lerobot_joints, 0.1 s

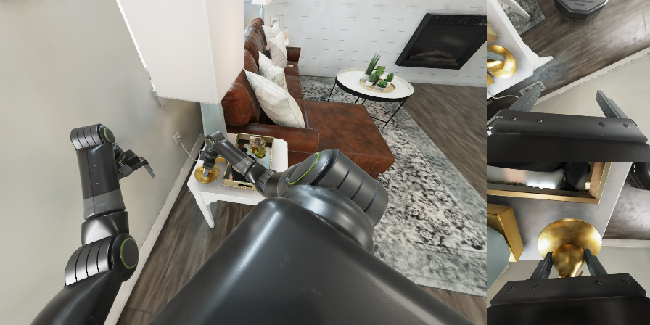R joints 23 23 78 35 -86 -38, 589 -325 701, 26 22 -94, -64 77 0, 60. L joints 58 -20 60 -5 -116 26, 598 -47 871, 0 0 -100, 0 100 0, 110. Torso joints 646. Camera 108 -61 1353, 43 -49 -76, -75 -66 0
{"right_j1.pos": 23.4, "right_j2.pos": 23.4, "right_j3.pos": 77.8, "right_j4.pos": 35.3, "right_j5.pos": -85.5, "right_j6.pos": -38.4, "right_grip.pos": 55, "left_j1.pos": 58.4, "left_j2.pos": -19.8, "left_j3.pos": 59.9, "left_j4.pos": -5.1, "left_j5.pos": -115.6, "left_j6.pos": 26.5, "left_grip.pos": 100, "t1.pos": 645.8}

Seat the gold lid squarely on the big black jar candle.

{"right_j1.pos": 23.4, "right_j2.pos": 26.9, "right_j3.pos": 85.7, "right_j4.pos": 38.7, "right_j5.pos": -92.3, "right_j6.pos": -34.0, "right_grip.pos": 52, "left_j1.pos": 58.4, "left_j2.pos": -19.8, "left_j3.pos": 60.0, "left_j4.pos": -5.2, "left_j5.pos": -115.6, "left_j6.pos": 26.4, "left_grip.pos": 100, "t1.pos": 645.9}
